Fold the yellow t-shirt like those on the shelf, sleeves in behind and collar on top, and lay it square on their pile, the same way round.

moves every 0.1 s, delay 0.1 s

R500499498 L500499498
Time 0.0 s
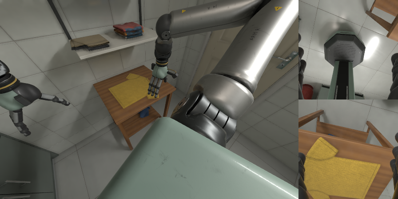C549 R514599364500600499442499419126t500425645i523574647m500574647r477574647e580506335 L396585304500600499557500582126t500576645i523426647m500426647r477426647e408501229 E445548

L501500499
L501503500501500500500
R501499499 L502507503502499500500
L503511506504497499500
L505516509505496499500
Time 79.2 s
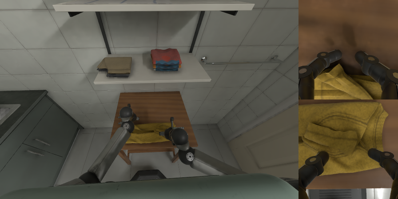C549 R533665321497588548600500506057t500462645i523603629m500537646r477603629e604625246 L466676349499594534600500505019t500519644i523397629m500483647r477400632e435637250 E497549

R498509497499500500500 L498500493m500499500r500498498
R498511497 L498498492
R499511497 L498497491
R500511497 L498496491
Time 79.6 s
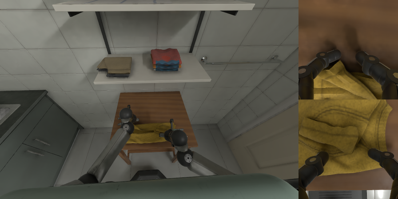C549 R533670320497588547600500506057t500462645i523603629m500537646r477603629e600628240 L466677347499594533600500505020t500520645i523397629m500482647r477397629e434637248 E497549

R500510498 L498495491
R500509498499500500500 L497495492
R499507498 L497495491
R500504495 L497496490
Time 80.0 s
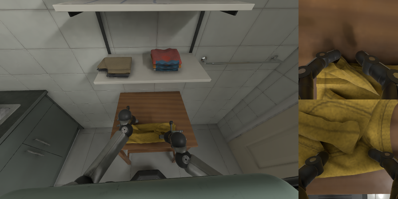C549 R533675320497589546600500506057t500462645i523603629m500537646r477603629e595631233 L465675343499594533600500505021t500520645i523397629m500481647r477397629e431637247 E497549

R501501493 L497497489
R501500492 L497498489
R500499493 L497498489
R500499493 L497498488
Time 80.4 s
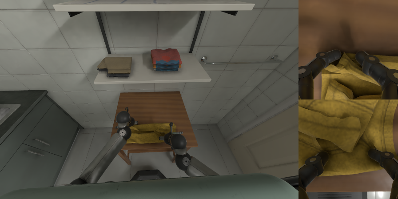C549 R534676317497589546600500506057t500462645i523603629m500537646r477603629e596630232 L463674339499594533600500505021t500520645i523397629m500481647r477397629e427637244 E497549

R500500492 L497499488
R499500492 L497500488501500500500
R500499492 L497500488
R500499492 L497500488
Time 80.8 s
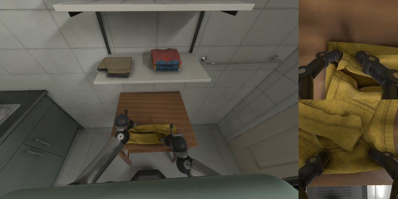C549 R534676315497589546600500506057t500462645i523603629m500537646r477603629e600628234 L462674334499594534600500505021t500520645i523397629m500481647r477397629e423637241 E497549

R500500492 L497500488501500500500
R499500492 L497500489
R499498493 L497499489501500500500
R499491497 L501493495502500500500
